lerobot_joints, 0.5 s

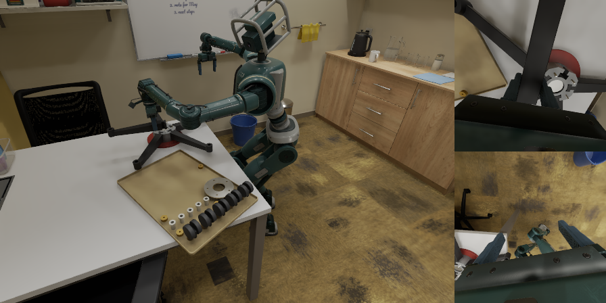R joints 112 80 -89 110 -79 110 -104, 368 -401 232, 1 0 -100, -70 -72 0, 110. L joints 82 34 -71 77 81 -103 60, 549 207 132, -1 0 -100, 33 -94 0, 36. Torso joints 252. Base. Camera 84 1297 733, 8 -83 -56, -100 -9 -1
{"right_j1.pos": 111.6, "right_j2.pos": 80.3, "right_j3.pos": -88.6, "right_j4.pos": 109.9, "right_j5.pos": -78.8, "right_j6.pos": 109.6, "right_j7.pos": -104.3, "right_grip.pos": 100, "left_j1.pos": 82.4, "left_j2.pos": 33.6, "left_j3.pos": -71.2, "left_j4.pos": 76.7, "left_j5.pos": 80.9, "left_j6.pos": -103.2, "left_j7.pos": 60.4, "left_grip.pos": 33, "t1.pos": 252.0, "forward.pos": 0.0, "left.pos": 0.0, "turn_left.pos": 0.0}

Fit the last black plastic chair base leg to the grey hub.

{"right_j1.pos": 111.6, "right_j2.pos": 80.3, "right_j3.pos": -88.6, "right_j4.pos": 109.9, "right_j5.pos": -78.8, "right_j6.pos": 109.6, "right_j7.pos": -104.3, "right_grip.pos": 100, "left_j1.pos": 85.8, "left_j2.pos": 9.6, "left_j3.pos": -73.7, "left_j4.pos": 40.3, "left_j5.pos": 75.3, "left_j6.pos": -96.5, "left_j7.pos": 39.7, "left_grip.pos": 13, "t1.pos": 252.0, "forward.pos": -0.2, "left.pos": 0.2, "turn_left.pos": 0.0}
